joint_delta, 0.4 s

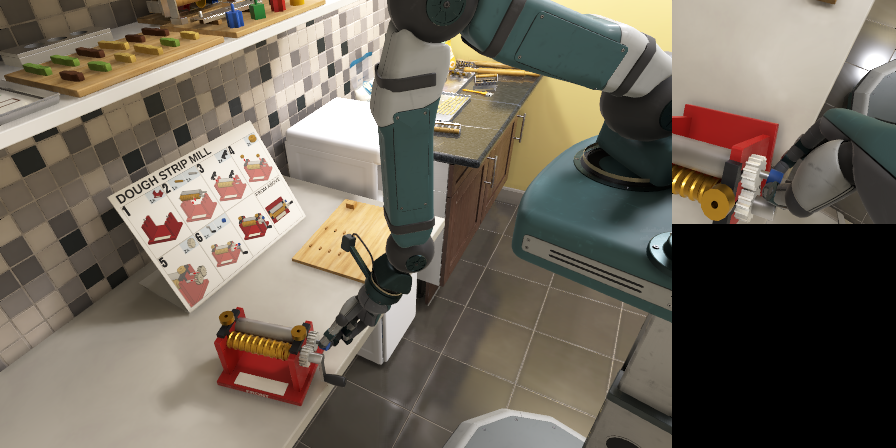R joints -51 57 126 -33 145, 352 370 946, 25 86 -45, 18 -50 -85, 4, tips 16 34 124, 16 60 125, 7 45 63. Torso joints 852. Base. Camera -51 699 1585, 59 -55 -59, -72 -69 -8

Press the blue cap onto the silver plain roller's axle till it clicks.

R504501489510497496t502524490i504476489m500500500 B500500500
